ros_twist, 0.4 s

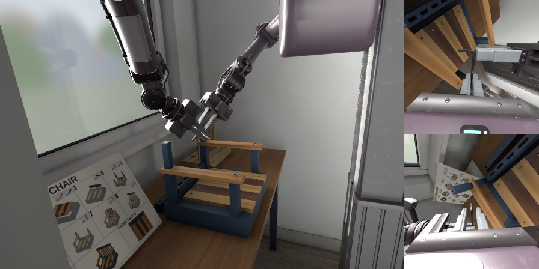R 399 -22 331, 41 58 -71, -46 -54 -70, 20. L 365 28 324, -46 -54 -71, -45 -54 71, 4. Base. Camera 61 694 546, 41 -87 -29, -91 -41 -7

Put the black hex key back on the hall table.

right_twist: {linear: {x: 0.012, y: -0.085, z: 0.137}, angular: {x: -0.22, y: 0.02, z: 0.30}}
right_gripper: {position: 0.020}
left_twist: {linear: {x: -0.001, y: -0.001, z: 0.039}, angular: {x: 0.00, y: 0.00, z: 0.00}}
left_gripper: {position: 0.000}
cmd_vel: {linear: {x: 0.000, y: 0.000}, angular: {z: 0.000}}
